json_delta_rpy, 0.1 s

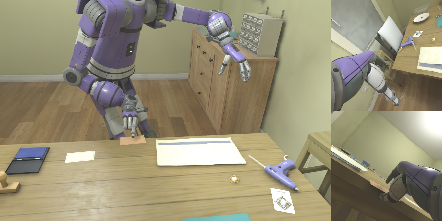R 314 -270 11, 53 -54 -65, 46 -46 76, 22, tips 15 22 124, 15 73 125, 6 44 74, -10 40 66. L 553 119 234, 0 0 -100, -100 0 0, 96, tips 15 12 123, 21 -106 124, 4 -106 125, -13 -107 122. Camera 949 -899 612, -53 71 -47, 79 61 3

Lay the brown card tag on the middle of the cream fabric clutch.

{"right": {"position": {"x": 0.3, "y": 0.0, "z": 5.4}, "rotation": {"roll": -0.1, "pitch": -0.3, "yaw": 0.1}}}
